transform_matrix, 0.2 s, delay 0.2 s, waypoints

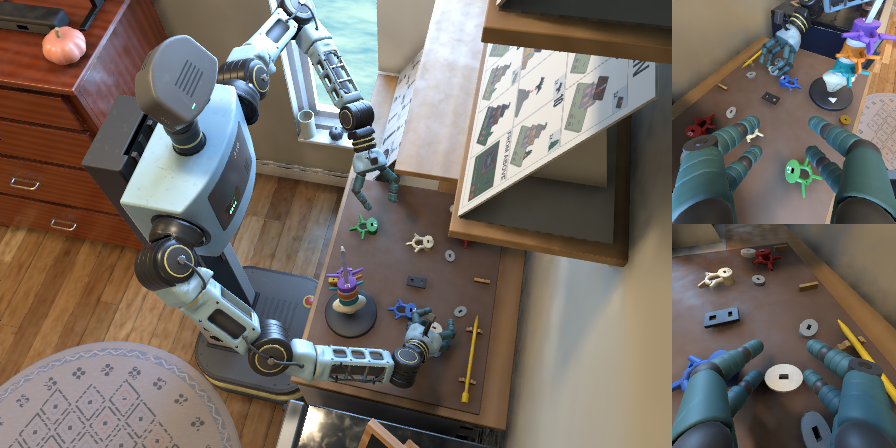R 588 -74 797, 23 76 -60, 96 -29 0, 44, tips 19 -29 131, 19 31 131, -19 29 131, -19 -32 131. L 396 166 939, 39 -66 -64, -87 -50 -1, 50, tips 19 33 131, 19 -33 131, -19 -33 131, -19 33 131. Base. Camera 589 -631 2257, -19 47 -87, 97 24 -8
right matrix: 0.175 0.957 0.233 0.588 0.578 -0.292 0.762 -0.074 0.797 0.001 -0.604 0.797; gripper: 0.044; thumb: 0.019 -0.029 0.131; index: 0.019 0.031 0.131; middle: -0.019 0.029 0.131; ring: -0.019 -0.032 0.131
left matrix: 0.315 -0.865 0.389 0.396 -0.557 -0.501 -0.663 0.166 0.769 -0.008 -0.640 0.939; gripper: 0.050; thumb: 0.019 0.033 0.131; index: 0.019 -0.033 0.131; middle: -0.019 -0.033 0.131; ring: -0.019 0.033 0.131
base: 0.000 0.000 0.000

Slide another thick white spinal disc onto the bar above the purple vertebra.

right matrix: 0.173 0.957 0.235 0.589 0.578 -0.292 0.762 -0.074 0.797 0.004 -0.604 0.797; gripper: 0.036; thumb: 0.019 -0.025 0.131; index: 0.019 0.026 0.131; middle: -0.019 0.025 0.131; ring: -0.019 -0.026 0.131
left matrix: 0.316 -0.865 0.389 0.396 -0.557 -0.501 -0.662 0.166 0.768 -0.008 -0.640 0.939
